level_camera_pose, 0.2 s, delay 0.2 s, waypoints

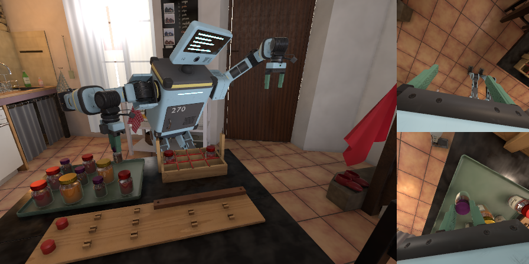R -355 318 697, -1 100 1, 78 1 -62, 31. L 419 93 1022, 0 100 0, -84 0 -55, 110. Base. Camera 1172, 0 33 94, 100 1 0
R411579424499600501578501438031 L605523505500600500416500445110 B500500500

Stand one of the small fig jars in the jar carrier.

R439575431499600501592502460000 B501500500
